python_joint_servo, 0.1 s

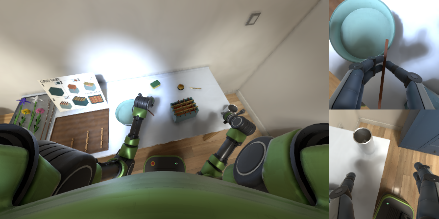R joints 38 -17 134 23 -78 103, 381 -447 217, 19 -49 -85, -86 -49 9, 126, tips 0 -75 146, 12 74 147, -12 74 147. L joints -16 -2 115 0 -73 146, 516 148 174, 18 33 -93, 74 -66 -9, 1, tips 0 10 145, 12 -8 147, -12 -8 146. Torso joints 662. Base. Camera 97 -1 909, 48 0 -88, 0 -100 0
right.servo_j([0.658, -0.303, 2.337, 0.404, -1.354, 1.793])
right.gripper.move(0.126)
right.move_thumb(0.000, -0.075, 0.146)
right.move_index(0.012, 0.074, 0.147)
right.move_middle(-0.012, 0.074, 0.147)
left.servo_j([-0.283, -0.035, 2.010, -0.006, -1.274, 2.543])
left.gripper.move(0.001)
left.move_thumb(0.000, 0.010, 0.145)
left.move_index(0.012, -0.008, 0.147)
left.move_middle(-0.012, -0.008, 0.146)
torso.move(0.662)
base.move(0.000, 0.000, 0.000)

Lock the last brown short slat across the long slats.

right.servo_j([0.659, -0.304, 2.337, 0.406, -1.354, 1.792])
left.servo_j([-0.420, 0.030, 1.927, -0.006, -1.249, 2.540])
left.gripper.move(0.000)
left.move_thumb(0.000, -0.002, 0.139)
left.move_index(0.012, 0.001, 0.142)
left.move_middle(-0.012, 0.001, 0.143)
